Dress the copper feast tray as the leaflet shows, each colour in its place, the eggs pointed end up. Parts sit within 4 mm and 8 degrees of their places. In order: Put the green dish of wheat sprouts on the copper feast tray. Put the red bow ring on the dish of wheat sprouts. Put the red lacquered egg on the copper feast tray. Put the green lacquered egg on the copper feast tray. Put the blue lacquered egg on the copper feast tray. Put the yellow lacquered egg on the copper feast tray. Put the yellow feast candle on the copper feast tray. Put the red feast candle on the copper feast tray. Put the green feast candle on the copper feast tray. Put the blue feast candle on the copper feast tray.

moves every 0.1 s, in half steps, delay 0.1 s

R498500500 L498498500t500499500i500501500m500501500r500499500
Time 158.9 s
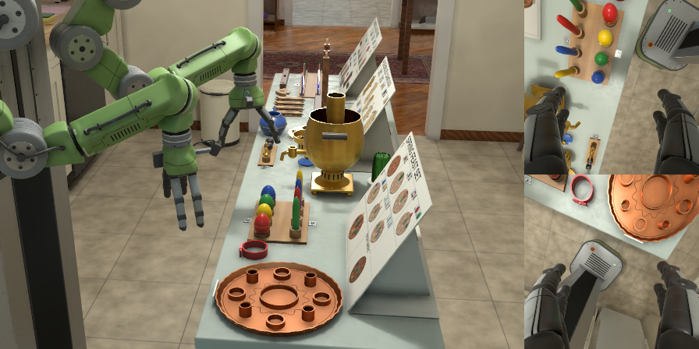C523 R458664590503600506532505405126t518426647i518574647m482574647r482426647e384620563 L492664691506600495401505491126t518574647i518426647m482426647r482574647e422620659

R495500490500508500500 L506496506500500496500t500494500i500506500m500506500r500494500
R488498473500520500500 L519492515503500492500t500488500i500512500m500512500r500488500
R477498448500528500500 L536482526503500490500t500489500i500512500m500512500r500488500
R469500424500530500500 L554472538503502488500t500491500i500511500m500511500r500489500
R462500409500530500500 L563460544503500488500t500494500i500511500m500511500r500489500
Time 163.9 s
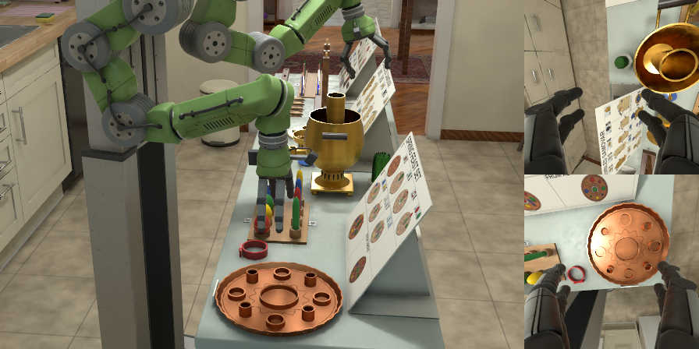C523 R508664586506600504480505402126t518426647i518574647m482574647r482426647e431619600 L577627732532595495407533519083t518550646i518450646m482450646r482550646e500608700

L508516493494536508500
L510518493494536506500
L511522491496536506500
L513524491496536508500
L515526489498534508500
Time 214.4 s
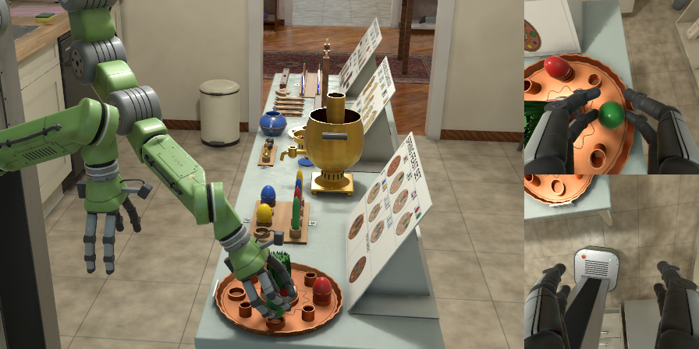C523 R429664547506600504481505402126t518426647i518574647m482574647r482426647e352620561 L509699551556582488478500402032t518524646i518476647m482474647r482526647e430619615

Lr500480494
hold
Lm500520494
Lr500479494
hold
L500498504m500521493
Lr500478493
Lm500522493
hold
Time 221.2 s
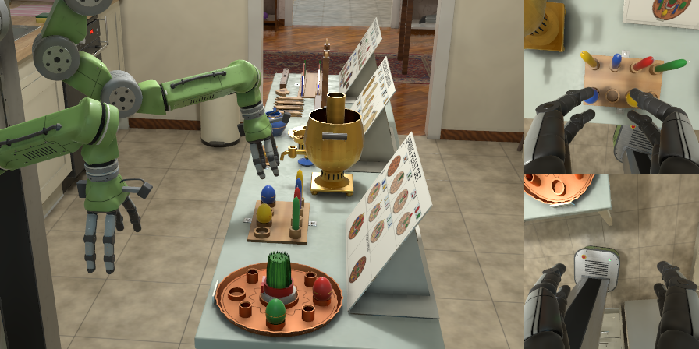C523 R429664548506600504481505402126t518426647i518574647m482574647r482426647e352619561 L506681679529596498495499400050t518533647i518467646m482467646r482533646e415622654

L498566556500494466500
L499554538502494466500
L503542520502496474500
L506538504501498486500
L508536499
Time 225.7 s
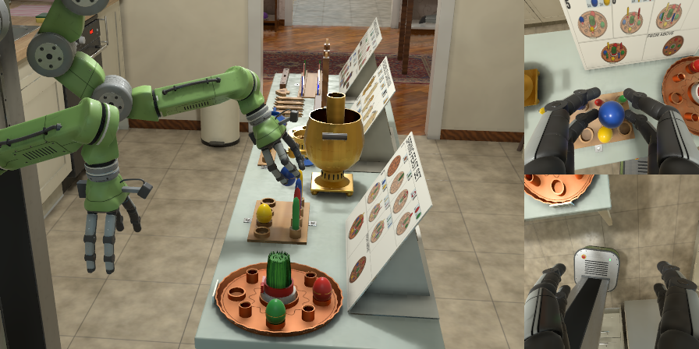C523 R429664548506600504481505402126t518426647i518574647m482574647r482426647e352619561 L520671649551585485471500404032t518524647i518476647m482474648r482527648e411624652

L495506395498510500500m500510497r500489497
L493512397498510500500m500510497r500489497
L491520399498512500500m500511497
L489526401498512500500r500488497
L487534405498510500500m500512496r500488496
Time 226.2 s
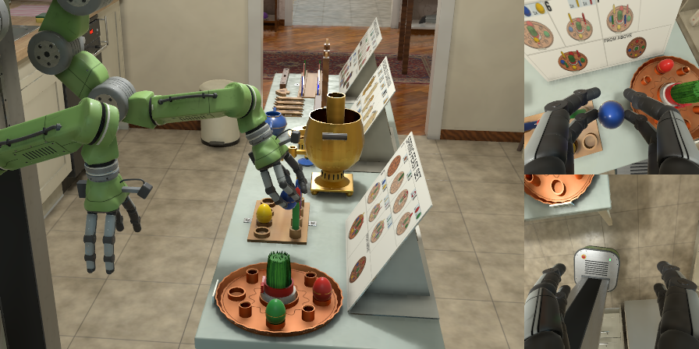C523 R429664548506600504481505402126t518426647i518574647m482574647r482426647e352619561 L518674621549585480461500408032t518524647i518476647m482473647r482526647e412624649

L484544411498510500500
L486554419498512498500m500513496r500487496
L487562431498512500500
L489566451500512500500r500486496
L492562473500510500500m500514496
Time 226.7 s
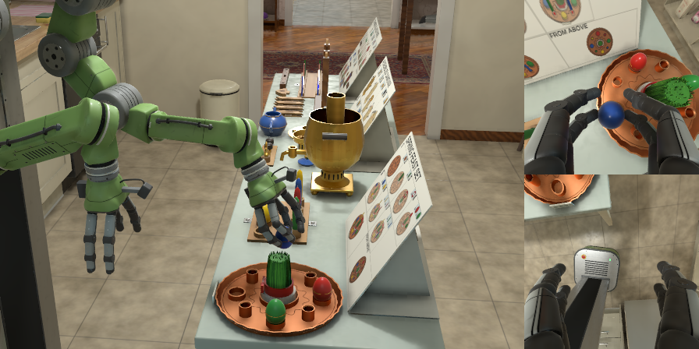C523 R429664547506600504481505402126t518426647i518574647m482574647r482426647e352619561 L515689599546585475452500412032t518524647i518476647m482474647r482526647e415627645

L495552490
L498536500498502498500m500515496r500485496
L498520502
L498508502m500516496r500484496
hold
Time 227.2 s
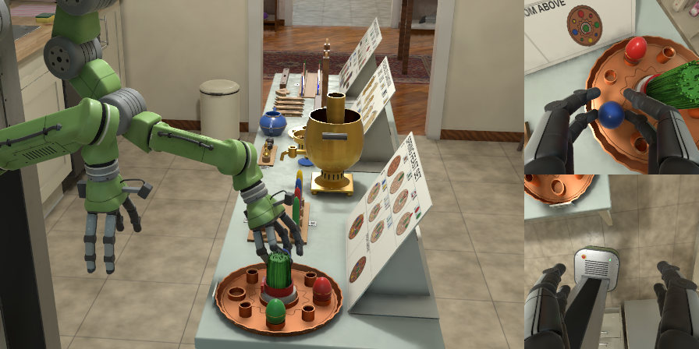C523 R429664548506600504481505402126t518426647i518574647m482574647r482426647e352619561 L514699596546585473449500414032t518524647i518476647m482474647r482526647e417629644

hold
Lm500517496r500483496
Lr500483495
L498500502m500518495r500482495
L496500504
L496504504
L498510504m500519494r500481494
L498512502
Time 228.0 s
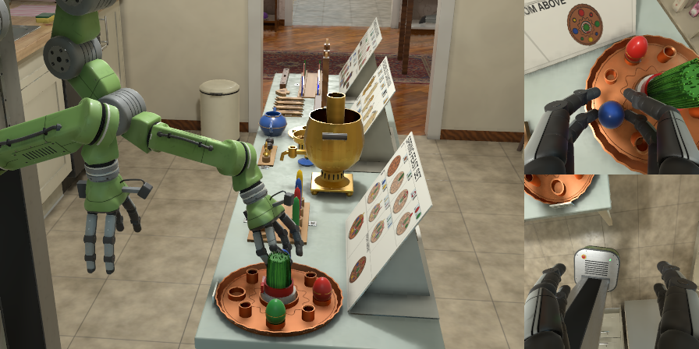C523 R429664548506600504481505402126t518426647i518574647m482574647r482426647e352619561 L514700597546585473449500414032t518524647i518476647m482474647r482526647e417629644

L498510500
L500508500m500520494r500480494
L500506500
L498506502m500520494
Lr500479493
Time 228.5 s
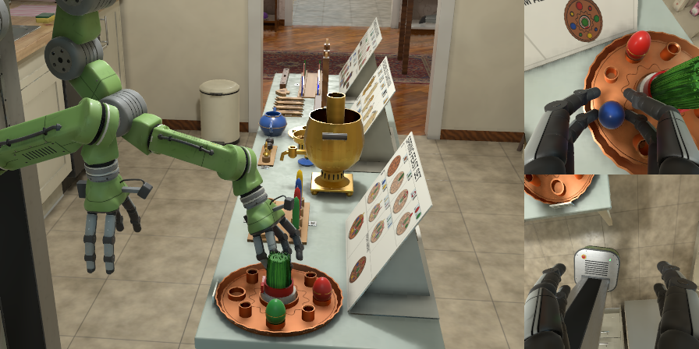C523 R429664547506600504481505402126t518426647i518574647m482574647r482426647e352619561 L514703597546585473449500414032t518524647i518476647m482474647r482526647e417630644

Lm500521494
Lm500521493r500478493
hold
Lt500506500i500494500m500516495r500483494
Lt500511500i500489500m500509496r500490495
Lt500513500i500487500m500504497r500495496
Li500490500m500502497r500496497
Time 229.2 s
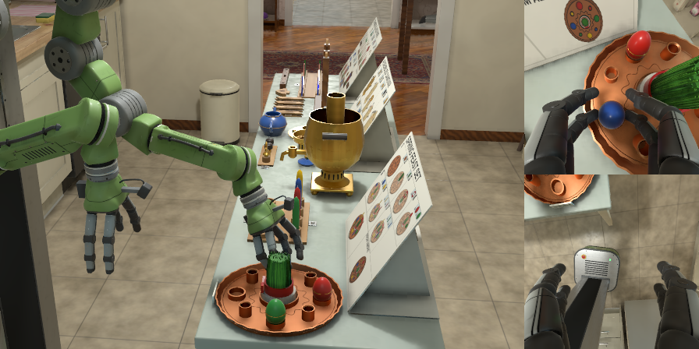C523 R429664547506600504481505402126t518426647i518574647m482574647r482426647e352619561 L514703597546585473449500414041t518529647i518472647m482474646r482527646e418630644

Lm500499498r500498498
Lm500498499r500500499
Lm500496500r500502500
Lm500494501r500503501
Lm500492502r500505501
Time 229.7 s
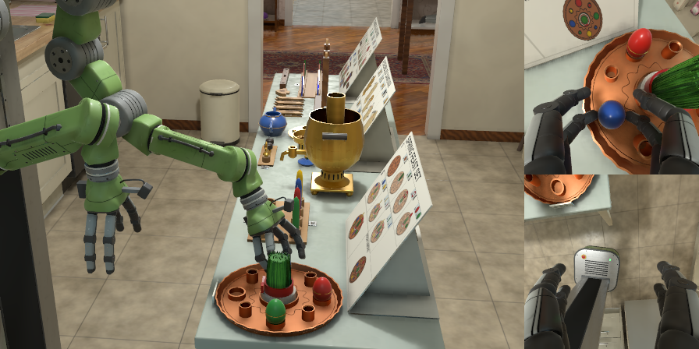C523 R429664547506600504481505402126t518426647i518574647m482574647r482426647e352619561 L514704597546585473449500414059t518538647i518462647m482472644r482529644e417630644

Lm500493502r500507502
Lm500495502r500507502
Lm500497501r500505501
L496490502
L492476503
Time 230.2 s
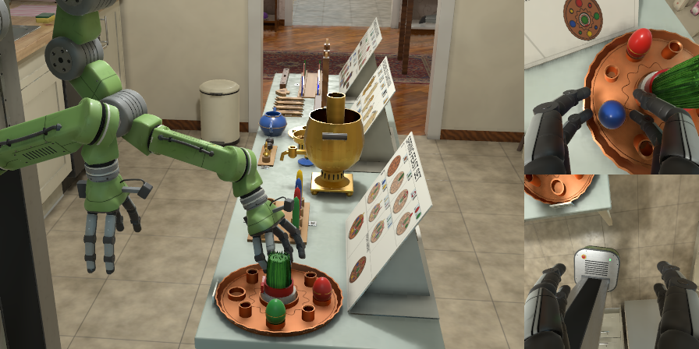C523 R429664548506600504481505402126t518426647i518574647m482574647r482426647e352619561 L514703597546585473449500414059t518538647i518462647m482463647r482537647e417630644

L490464505500502502500
L489458509502506502500
L490450523504512504500t500499500i500501500m500501500r500499500
L491444547505518508500t500495499i500506499m500506499r500494499
L491442570505522508500t500498500i500502500m500502500r500498500
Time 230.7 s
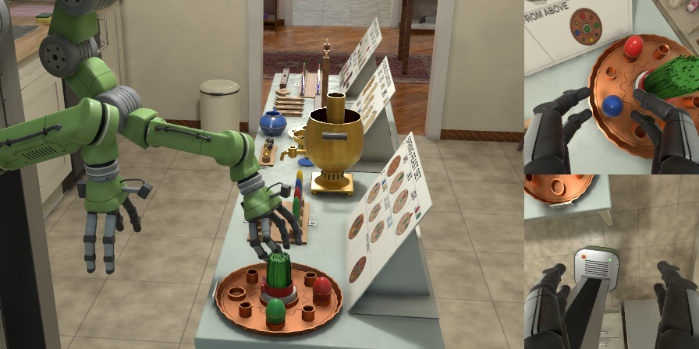C523 R429664547506600504481505402126t518426647i518574647m482574647r482426647e352619561 L512694600543586472445500416059t518538647i518462647m482462647r482538647e414628646

L490448586504520506500t500498500i500502500m500502500r500498500
L489458595504516504500t500495499i500507499m500507499r500493499
L489468599504514504500t500499500i500502500m500502500r500498500
L489480603504514504500t500495499i500508499m500507499r500493499
L487490603502512502500t500501501i500498501m500498501r500502501
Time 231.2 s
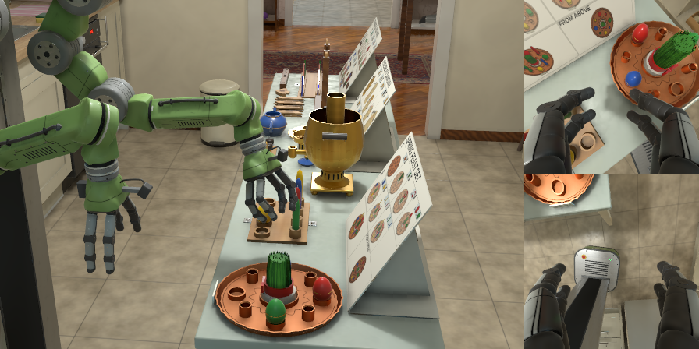C523 R429664548506600504481505402126t518426647i518574647m482574647r482426647e352619561 L509682622534589469432500427047t518532646i518469646m482469646r482531646e411624650

L485502603500510500500
L483516603500508500500
L481532599498506498500i500498500
L482544591496504496500
L485550571494502494500
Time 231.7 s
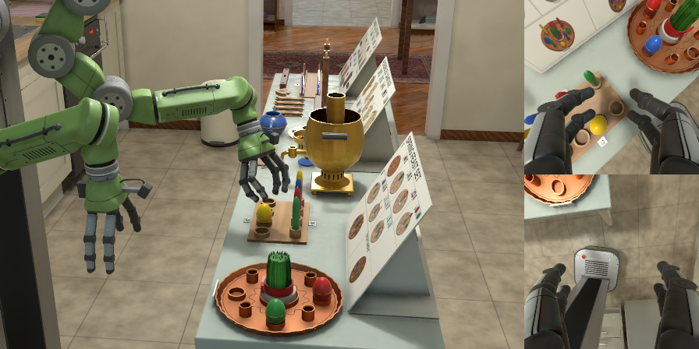C523 R429664548506600504481505402126t518426647i518574647m482574647r482426647e352619561 L505684650531588465425500433050t518533647i518467647m482468647r482532647e411625652

L489546543494500494500
L495542520496498496500
L502538502498498496500
L504536494
L505534492
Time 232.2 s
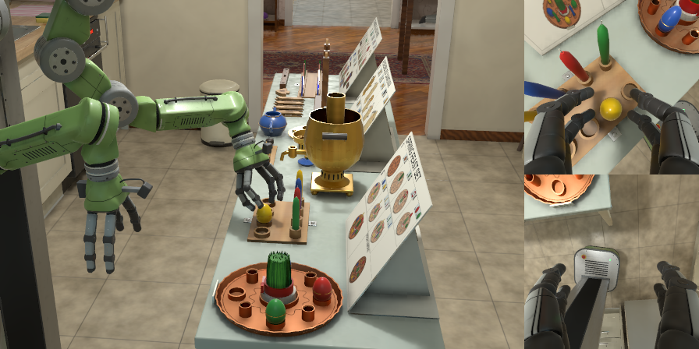C523 R429664548506600504481505402126t518426647i518574647m482574647r482426647e352619561 L503696660535585460425500434050t518533647i518467647m482467647r482533647e412628655

L502526494
L500514496500500500500
L500504498
hold
hold
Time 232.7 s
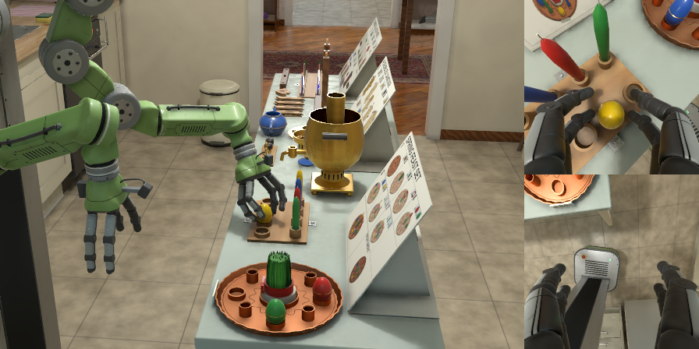C523 R429664548506600504481505402126t518426647i518574647m482574647r482426647e352619561 L504702659535585460425500434050t518533647i518467647m482467647r482533647e413629655

Lt500497500i500503500m500503500r500497500
Lt500494500i500505500m500506500r500495500
Li500505500r500495500
Lt500494500i500505500m500506500r500495500
Lt500496500i500505500m500501500r500495500
Lt500497499i500505499m500506498r500495499
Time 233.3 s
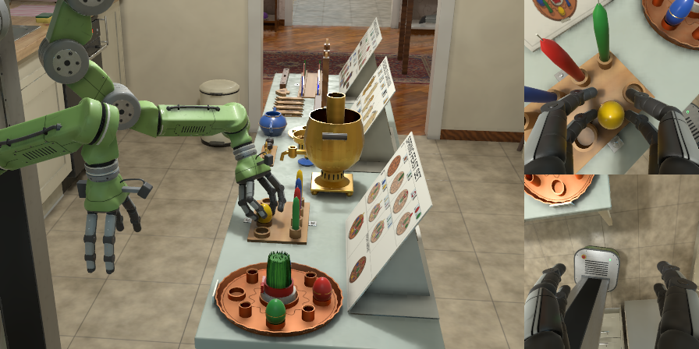C523 R429664548506600504481505402126t518426647i518574647m482574647r482426647e352619561 L504702659535585460425500434038t518526647i518472647m482472647r482528647e413629655

Lt500495498i500509497m500511497r500491497
Lt500493497i500511496m500515495r500487496
L500496500t500494498
L500482500i500505499m500514496
L500468498500502500500t500505502i500492503m500503500r500498500
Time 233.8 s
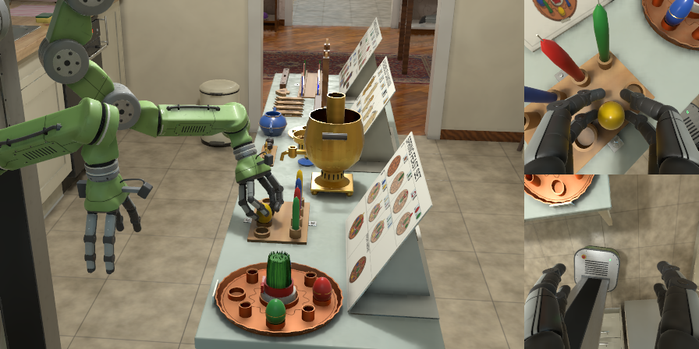C523 R429664548506600504481505402126t518426647i518574647m482574647r482426647e352619561 L504701659535585460425500434018t518518644i518484643m482473646r482526646e413629655

L501454488500510500500r500497501
L502446474500518500500i500492503m500504500r500496500
L502448448500520500500t500502501m500505500r500495500
L502456420500520500500m500506500r500494499
L501468404500516500500r500494499
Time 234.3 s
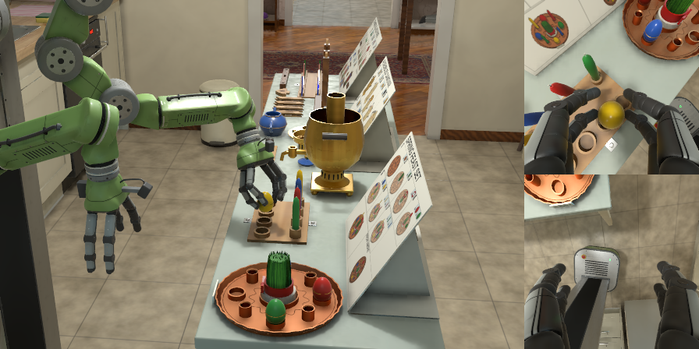C523 R429664548506600504481505402126t518426647i518574647m482574647r482426647e352619561 L505689650530585457418500443032t518524646i518476647m482473647r482527648e413627654

L499478400498512500500m500507499r500493499
L495488397r500493498
L493496395m500508498r500492498
L489502395
L487504397498498500500m500509498r500491498e491508491
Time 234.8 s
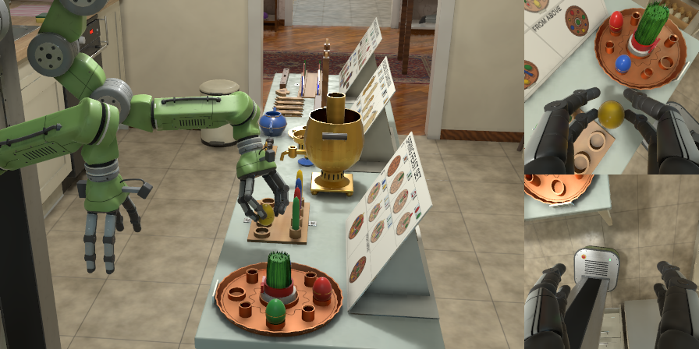C523 R429664548506600504481505402126t518426647i518574647m482574647r482426647e352619561 L504686622527585455414500449032t518524647i518476647m482473648r482527647e411625651

L483510399498494500500m500510497e488510493
L479514400498490500500r500490497e488508493
L473516400498486498500m500511497
L469518402500482498500r500489497
L464520409500474500500m500511497r500489497
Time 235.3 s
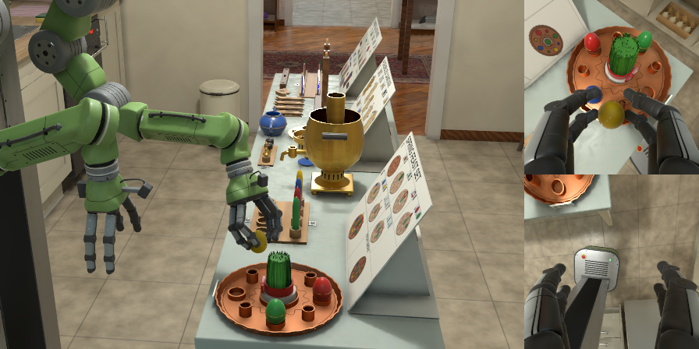C523 R429664548506600504481505402126t518426647i518574647m482574647r482426647e352620561 L499689595531585457419500442032t518524647i518476647m482473647r482527647e408627649

L461520421498468500500m500512497r500488497
L462520441498464500500m500512496
L469518458498464500500m500513496r500487496
L476512472498464498500
L483508485498466498500m500513496r500486496
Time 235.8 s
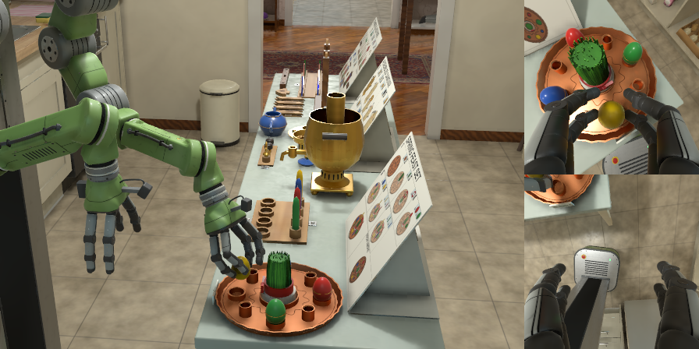C523 R429664547506600504481505402126t518426647i518574647m482574647r482426647e352620561 L490695578542585469440500420032t518524647i518476647m482474647r482527647e406628647

L489506491500470500500m500514496
L494506496500476500500r500486496
L498514500500486500500r500485496
L498520502m500515496
L498516500m500515495r500484495
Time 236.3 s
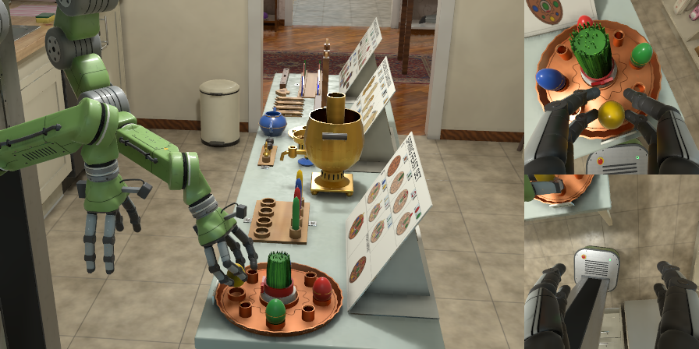C523 R429664547506600504481505402126t518426647i518574647m482574647r482426647e352620561 L489698576548585478459500409032t518524647i518476647m482474647r482526647e407628645

Lm500516495
hold
Lr500483495
L500500502m500517495
Lr500482495
hold
L498498500m500518495r500482494
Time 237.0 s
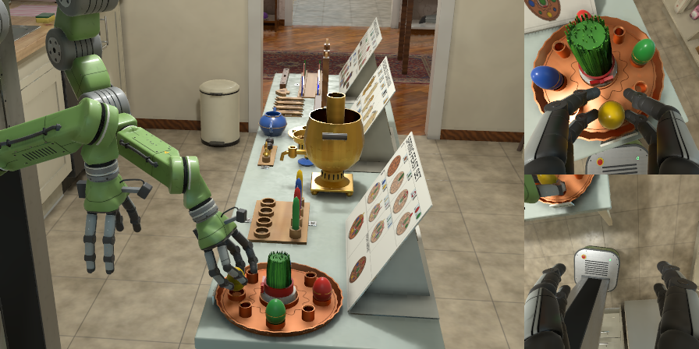C523 R429664547506600504481505402126t518426647i518574647m482574647r482426647e352620561 L489700577548585478459500409032t518524647i518476647m482474647r482526647e407629645

L498500500r500481494
L500508500m500519494
L500516500
L500514500r500480494
L500510500m500520494
L500508500
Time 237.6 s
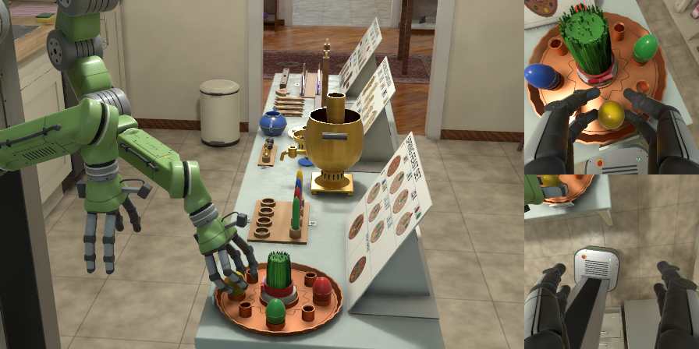C523 R429664547506600504481505402126t518426647i518574647m482574647r482426647e352620561 L489702576548585478459500409032t518524647i518476647m482474647r482526647e408629645

L498506502m500521494r500479494
hold
Lm500521493r500479493
Lm500522493r500478493
hold
Lt500504500i500496500m500519494r500481494
Lt500509500i500491500m500513495r500488495
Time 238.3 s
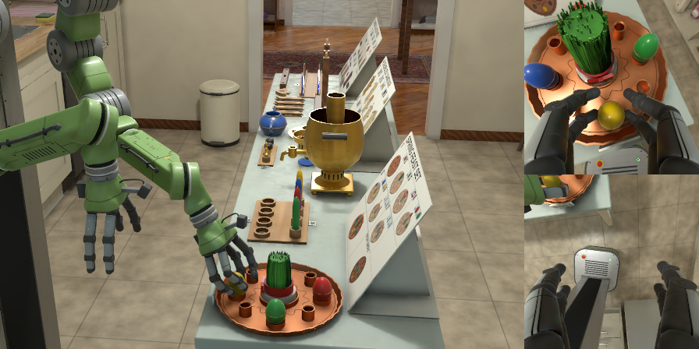C523 R429664548506600504481505402126t518426647i518574647m482574647r482426647e352620561 L489703576548585478459500409032t518524647i518476647m482474647r482526647e408629644

Lt500513500i500487500m500506497r500494497
Li500489500m500504497r500496497
Lt500506500m500502498r500498498
Lm500500499r500500499
Lm500498500r500502500
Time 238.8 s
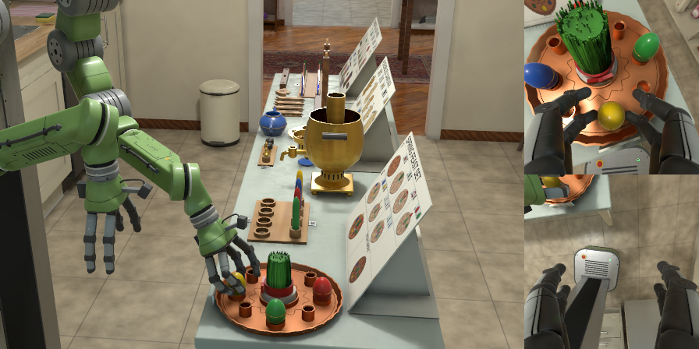C523 R429664547506600504481505402126t518426647i518574647m482574647r482426647e352620561 L489703576548585478459500409058t518537647i518463647m482473645r482527645e408629644

Lm500497500r500503500
Lm500495501r500505501
Lm500492501r500507501
Lm500493502r500507502
Lm500494501r500506501
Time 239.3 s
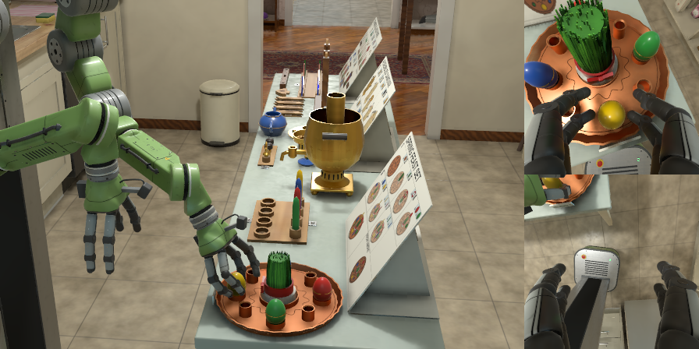C523 R429664547506600504481505402126t518426647i518574647m482574647r482426647e352620561 L489704576548585478459500409059t518538647i518462647m482466646r482533646e408629644

L498496500
L496482502
L492466505
L489456507502498504500
L493450512503496510500t500496500i500504500m500503500r500497500
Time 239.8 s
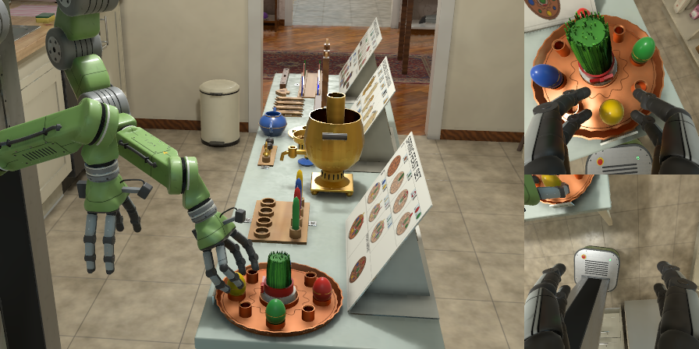C523 R429664547506600504481505402126t518426647i518574647m482574647r482426647e352620561 L488699577548585478459500409059t518538647i518462647m482462647r482538646e407629646

L510446525507494517500t500491500i500509500m500509500r500491500
L527450544509490521500t500488500i500512500m500512500r500488500
L544454563509488521500t500488500i500512500m500512500r500488500
L554462580507490519500t500497499i500504499m500503499r500497499
L556468592505492512500t500494498i500509498m500509498r500491498
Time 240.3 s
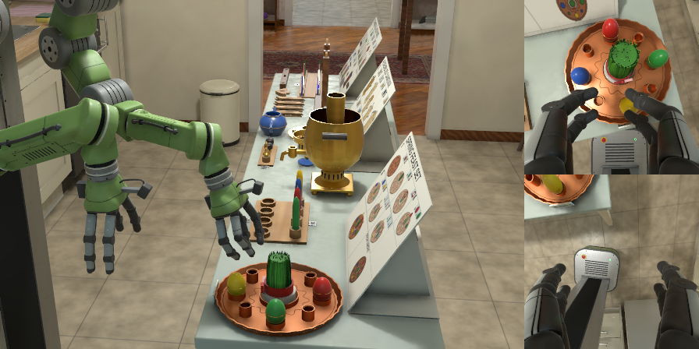C523 R429664547506600504481505402126t518426647i518574647m482574647r482426647e352620561 L494686588536592486466499406035t518525647i518474647m482474647r482526647e410623644

L551474598505492508500t500498500i500503500m500503500r500497500
L545478597504492506500t500496500i500505500m500505500r500496500
L541480601502492504500t500500501i500499501m500499501r500501501
L537480603502492502500t500498500i500503500m500503500r500497500
L531482602502494500500t500501501i500499501m500499501r500500501
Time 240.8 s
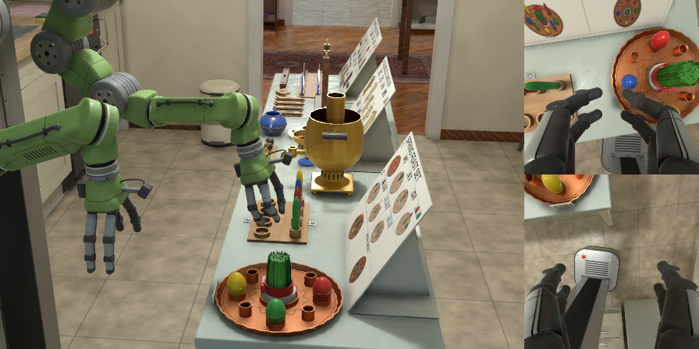C523 R429664548506600504481505402126t518426647i518574647m482574647r482426647e352620561 L507680615530595490472499404027t518522646i518479646m482478646r482522646e415620646

L527484604502494498500t500501500i500499500
L525484606502494498500
L521486606500494496500
L516488607500494494500
L512492607500494494500
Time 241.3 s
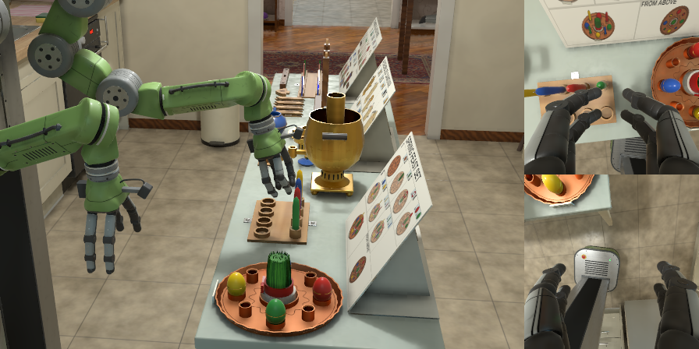C523 R429664548506600504481505402126t518426647i518574647m482574647r482426647e352620561 L514676644532595492477499403029t518523646i518478647m482477647r482522647e417619650

L510494607501494492500
L508500609501492490500
L506504609499492486500
L504514607499492484500
L505526599499492480500
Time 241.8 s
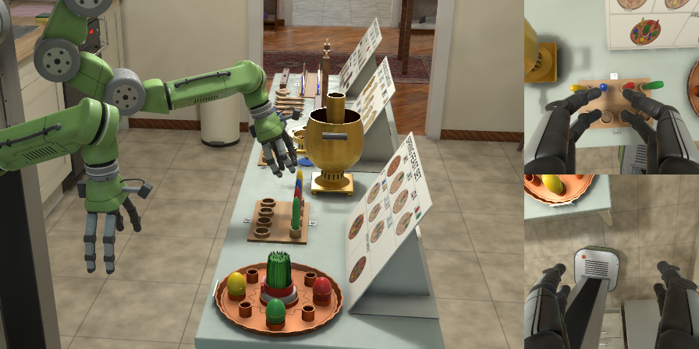C523 R429664548506600504481505402126t518426647i518574647m482574647r482426647e352620561 L517676673541591492483499401029t518523646i518478647m482477647r482522647e418620655

L509544577498492478500
L511556549498494478500
L512558523499496482500
L514554505501496488500
L512544497
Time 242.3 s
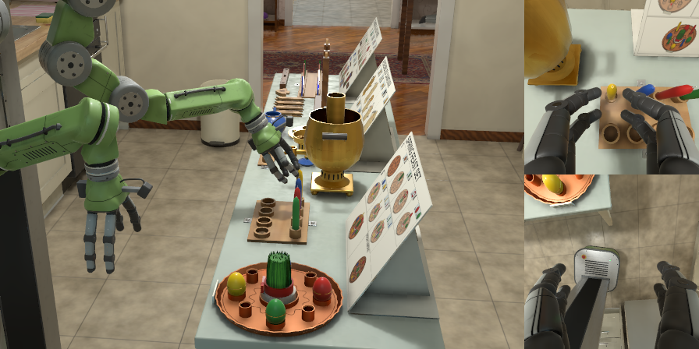C523 R429664548506600504481505402126t518426647i518574647m482574647r482426647e352620561 L520689689556583492488499401029t518523646i518478647m482477647r482522647e417626658

L508534495
L504520494
L500510496
hold
hold
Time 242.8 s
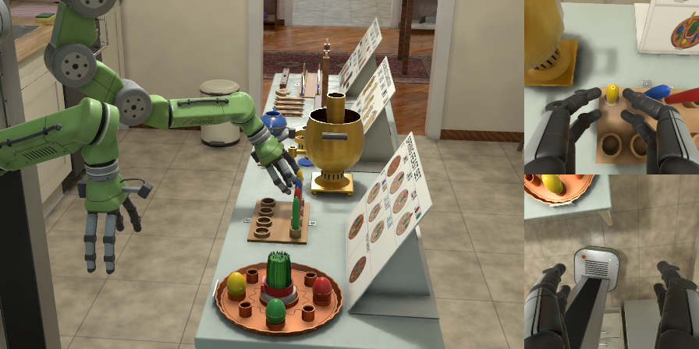C523 R429664548506600504481505402126t518426647i518574647m482574647r482426647e352620561 L522695688557582493489500401029t518523646i518478647m482477647r482522647e419628659

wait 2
L496498498t500498500i500502500m500502500r500498500
Lt500497499i500505498m500506498r500494498
Lt500499500i500502500m500503500r500497500
Lt500494500i500504500m500505500r500495500
Lt500492501m500504501
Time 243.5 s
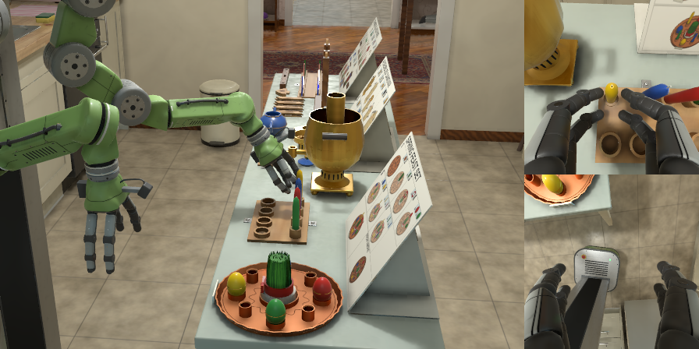C523 R429664548506600504481505402126t518426647i518574647m482574647r482426647e352620561 L522695688557582493489500401024t518521646i518481646m482481646r482519646e419628658

Lt500496500i500504500m500505500r500495500
Lt500496500i500504500m500505500r500495500
Lt500498499i500501499m500502499r500498499
Lt500494498i500505498m500506497r500495497
Lt500491497i500511496m500510496r500491496
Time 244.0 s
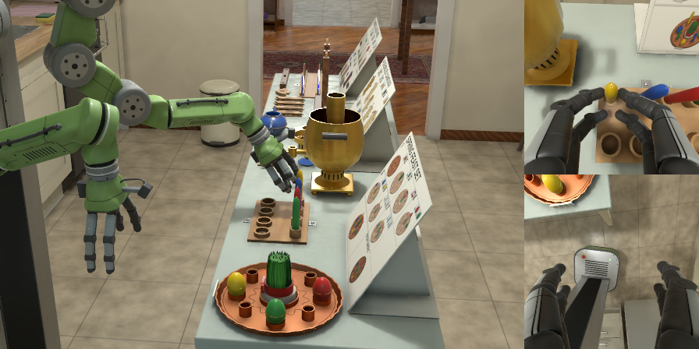C523 R429664548506600504481505402126t518426647i518574647m482574647r482426647e352620561 L522695688557582493489500401016t518514647i518483646m482487646r482513646e419628658

Lt500491497i500513496m500511496r500490496
L498496500i500514495m500508497r500492497
L498482500t500491497r500494498
L498464500m500505498
L498448498500502500500
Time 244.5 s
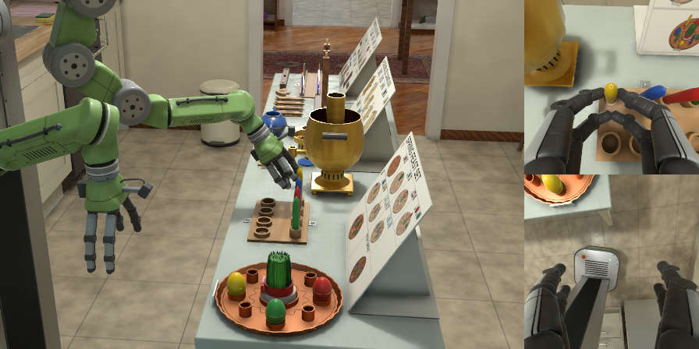C523 R429664548506600504481505402126t518426647i518574647m482574647r482426647e352620561 L522693688557582493489500401013t518513646i518484646m482494643r482507643e418628658

L504438494500506500500
L520426479500510500500
L535418458500512500500
L545426437500514500500
L546442421500514500500
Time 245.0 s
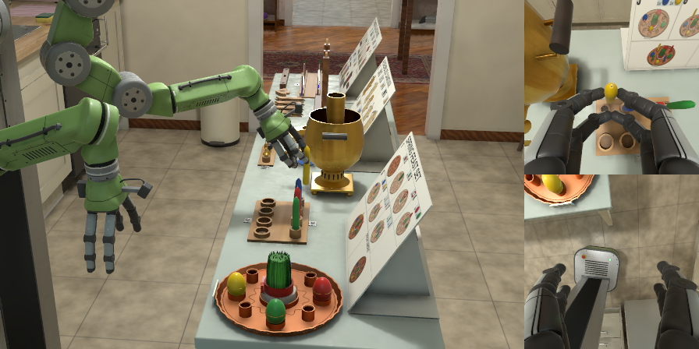C523 R429664548506600504481505402126t518426647i518574647m482574647r482426647e352620561 L527674682557582490481500402013t518513647i518484646m482494644r482506643e420623658

L541458407500512500500
L533472398498512500500
L524484393498512500500
L514494391500512500500
L504500388500510500500
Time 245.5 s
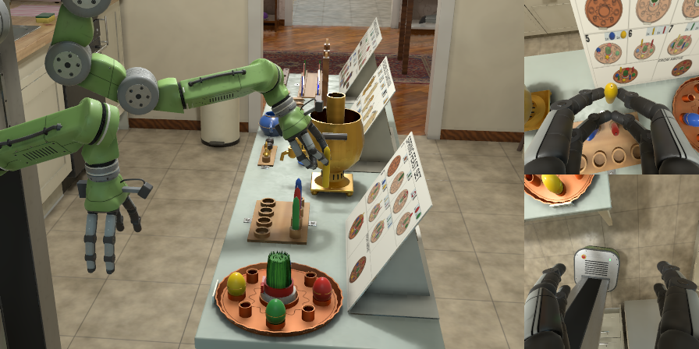C523 R429664548506600504481505402126t518426647i518574647m482574647r482426647e352620561 L537666655555582483470500405013t518513647i518484646m482494644r482506643e426620655

L496506389498510500500
L488514391498510500500
L484518391498510500500
L477522394498510498500
L473526396500508498500
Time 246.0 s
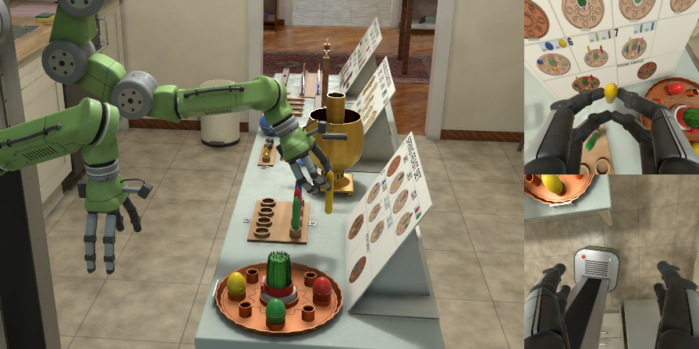C523 R429664548506600504481505402126t518426647i518574647m482574647r482426647e352620561 L535670624553582478462500408013t518513647i518484646m482494644r482506643e426620648

L467530397500508500500
L465534401498510500500
L462540411498512500500
L463538423498512500500
L472534446498512500500
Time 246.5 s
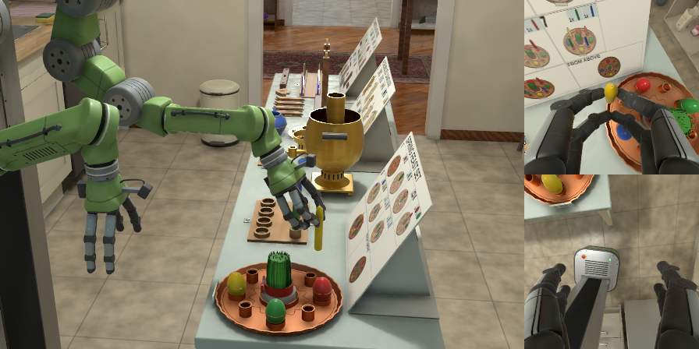C523 R429664547506600504481505402126t518426647i518574647m482574647r482426647e352620561 L527680598551582474454500411013t518513647i518484646m482494644r482506643e423623643

L482528469500510500500
L491526487
L496526498
L498516502
L498506502
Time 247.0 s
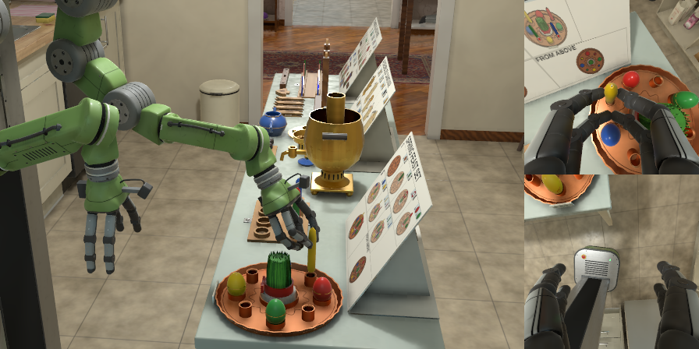C523 R429664547506600504481505402126t518426647i518574647m482574647r482426647e352620561 L523688591549582471449500414013t518513647i518484646m482494644r482506643e423625641

L500500502
hold
hold
hold
L496502500
L496506500
